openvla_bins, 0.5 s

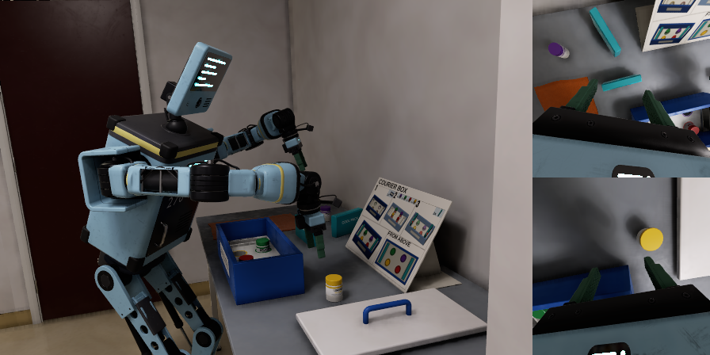R 150 215 1244, 17 96 22, 24 18 -95, 78. L 150 -46 1671, 39 92 11, -18 19 -96, 80. Base. Camera 591, -6 -98 -19

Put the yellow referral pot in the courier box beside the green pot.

161 159 88 128 128 124 181 128 128 128 128 128 128 185 128 128 128
